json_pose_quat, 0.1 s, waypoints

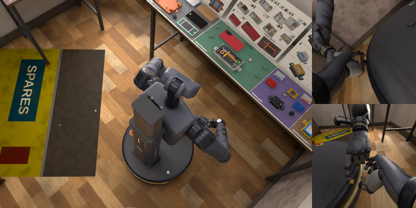R 289 -64 283, -62 19 -76, 25 97 3, 10, tips 17 29 106, 18 65 108, 7 43 75, -10 40 66, -21 39 60. L 260 -22 273, 0 -21 -98, 5 98 -21, 0, tips 32 -78 94, 29 -110 122, 5 -40 64, -10 -38 58, -22 -37 55. Base. Camera -400 -314 2164, 29 27 -92, 74 -67 4
{"right": {"position": [0.289, -0.064, 0.283], "rotation": [0.340, -0.112, -0.932, -0.060], "gripper": 0.010, "thumb": [0.017, 0.029, 0.106], "index": [0.018, 0.065, 0.108], "middle": [0.007, 0.043, 0.075], "ring": [-0.010, 0.040, 0.066], "little": [-0.021, 0.039, 0.060]}, "left": {"position": [0.260, -0.022, 0.273], "rotation": [0.003, 0.025, 0.994, -0.105], "gripper": 0.000, "thumb": [0.032, -0.078, 0.094], "index": [0.029, -0.110, 0.122], "middle": [0.005, -0.040, 0.064], "ring": [-0.010, -0.038, 0.058], "little": [-0.022, -0.037, 0.055]}, "base": [0.000, 0.000, 0.000]}

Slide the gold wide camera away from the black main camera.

{"right": {"position": [0.289, -0.065, 0.283], "rotation": [0.338, -0.112, -0.932, -0.062], "gripper": 0.011, "little": [-0.022, 0.039, 0.059]}, "left": {"position": [0.248, -0.024, 0.279], "rotation": [0.001, -0.041, 0.994, -0.105], "thumb": [0.033, -0.078, 0.094], "little": [-0.022, -0.038, 0.055]}}
